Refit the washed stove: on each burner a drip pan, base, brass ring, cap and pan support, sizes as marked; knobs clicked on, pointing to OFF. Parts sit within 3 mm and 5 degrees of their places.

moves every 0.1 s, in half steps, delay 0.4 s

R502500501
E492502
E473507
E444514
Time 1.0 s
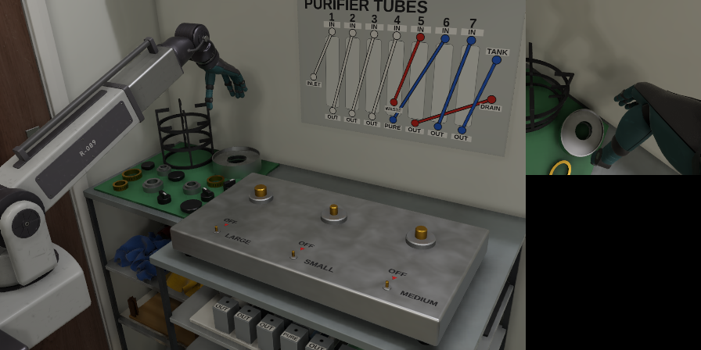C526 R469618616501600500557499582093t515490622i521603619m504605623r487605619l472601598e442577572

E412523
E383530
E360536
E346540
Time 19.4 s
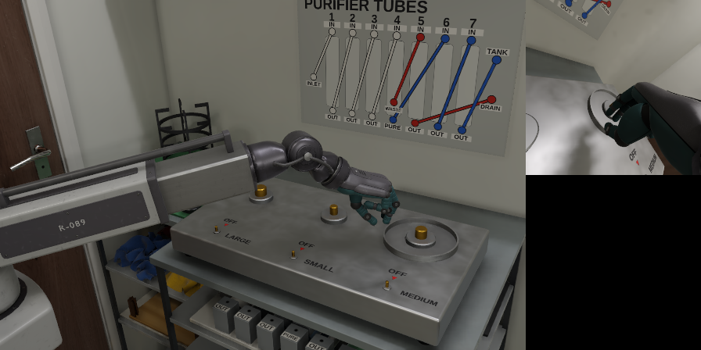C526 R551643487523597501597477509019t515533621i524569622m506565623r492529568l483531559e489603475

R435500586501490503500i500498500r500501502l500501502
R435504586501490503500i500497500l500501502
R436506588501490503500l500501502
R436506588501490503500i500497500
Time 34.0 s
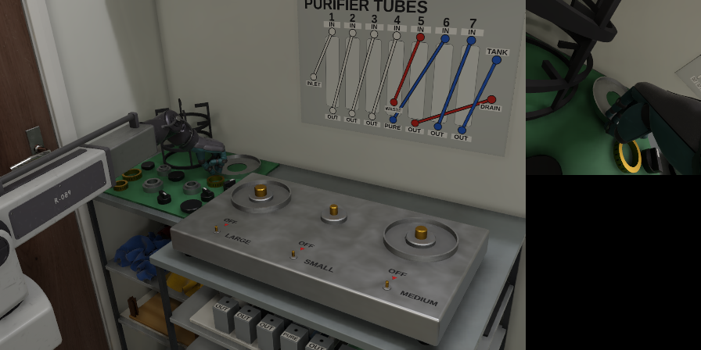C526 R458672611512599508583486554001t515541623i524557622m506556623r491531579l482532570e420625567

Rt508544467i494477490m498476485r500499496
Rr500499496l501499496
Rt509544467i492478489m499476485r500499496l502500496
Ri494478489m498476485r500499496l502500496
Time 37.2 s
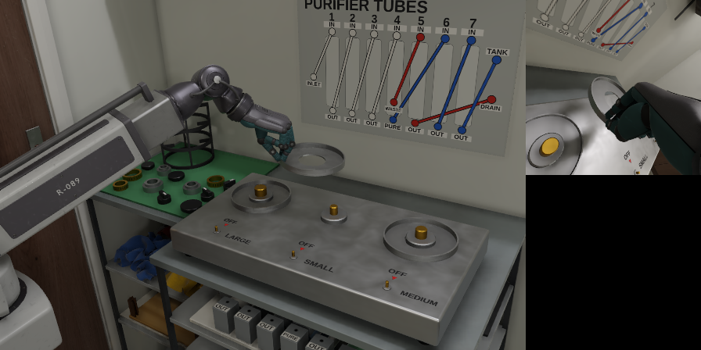C526 R509623518513599501599487502000t515544621i524554621m506554623r492528565l483531557e456585500

R507530492
R502518501
Rt510543468m498474482
hold
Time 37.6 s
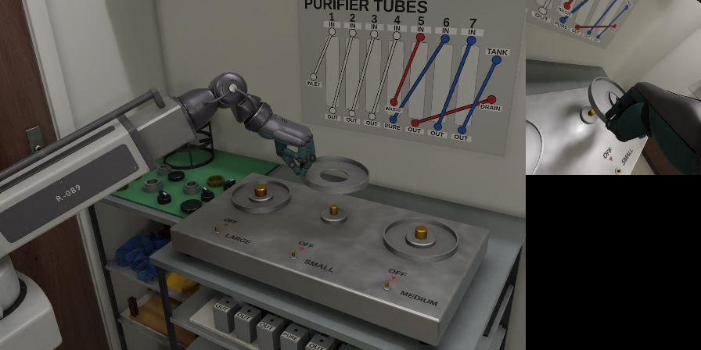C526 R518626503513599500599487493000t515544621i524554621m506554623r492528565l483531557e461588492

R499500502
hold
hold
hold
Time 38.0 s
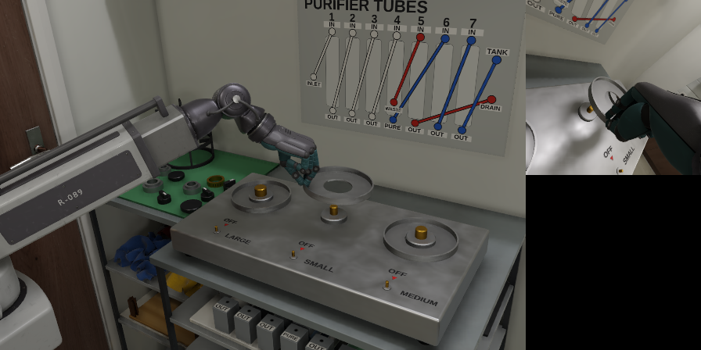C526 R518630503514599499599486492000t515544622i524554621m506554623r492528565l483531557e461590492

hold
hold
R501500503
hold
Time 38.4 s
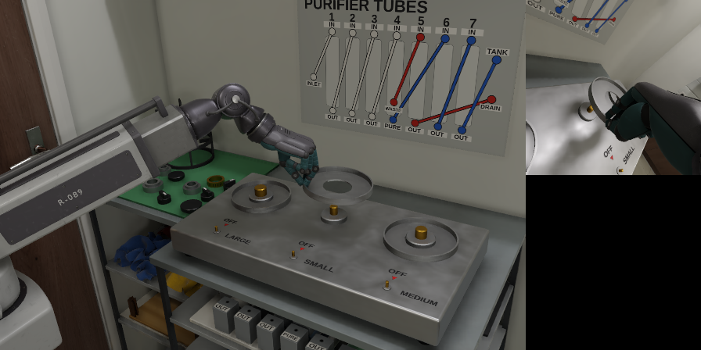C526 R518630503514599499599486492000t515544622i524554621m506554623r492528565l483531557e461591492

R501500503
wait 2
R498510508499500497500
R494524515499500493500t509542468i494476488m497473481
R491540525497500489500
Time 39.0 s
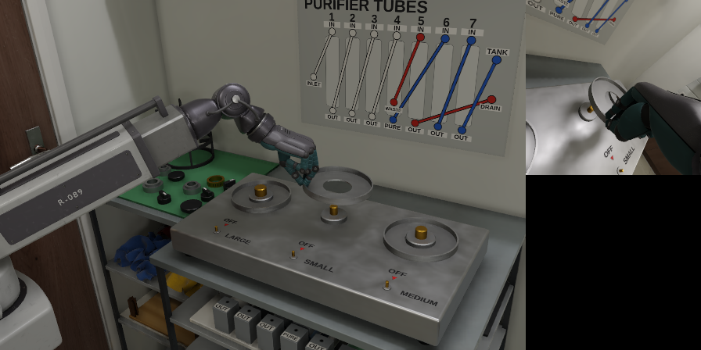C526 R518630503514599499599486492000t515544622i524554621m506554623r492528565l483531557e461591492

R488554530496500486500
R488566530497500485500
R489570524497500485500
R494558515499500490500
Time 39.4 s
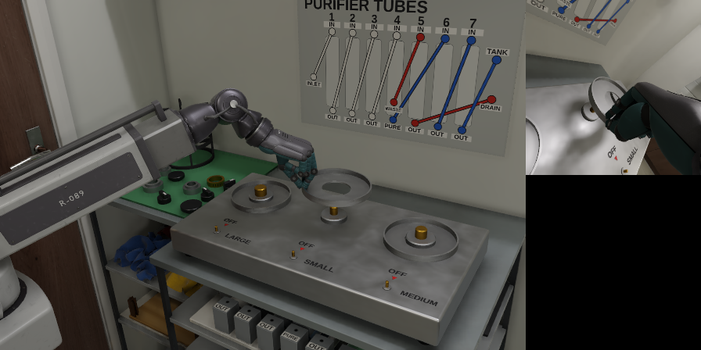C526 R517635506518598498598482493000t515544622i524554621m506554623r492528565l483531557e458596494

R499542506
R502528501
R502518501
R504510500
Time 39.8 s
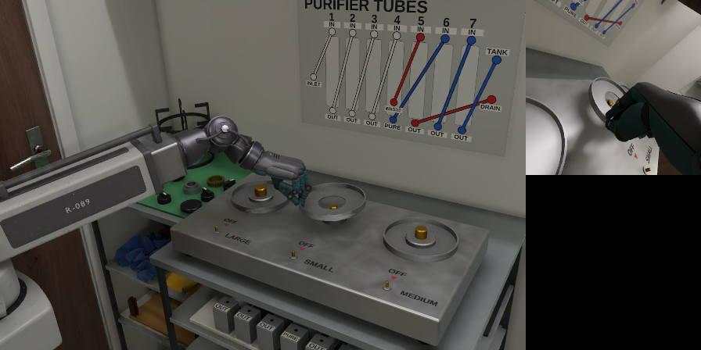C526 R515648511527596496596472493000t515543622i524554621m507554623r492528565l483531557e453610498

R507504499
R509502500501500503500
R509502500501500507500
R506504501501500512500
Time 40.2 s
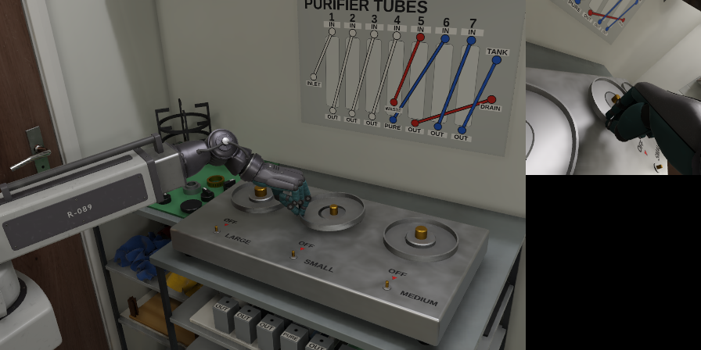C526 R515653511528596496596472493000t515543622i524554621m507553623r492528565l483531557e453614498

R502504501501500512500
hold
R502500501499500502500
hold
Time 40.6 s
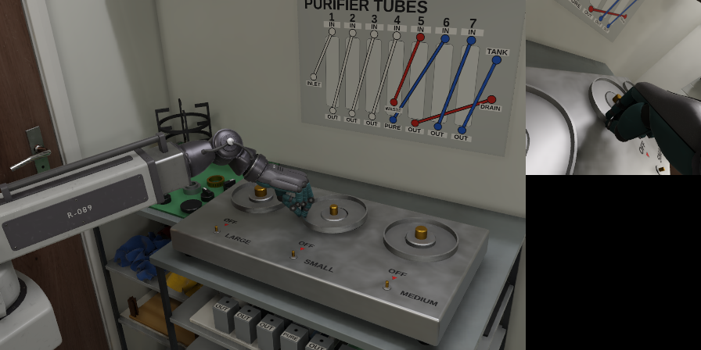C526 R516654511523597497597477493000t515543622i524554621m507553623r492528565l483531557e456613498

hold
Rt506534479i496482492m497479486
R501498503t502513495i499494498m499492496r500500499l501500500
Rt500499500i500501500m500501500r500500501l501500500
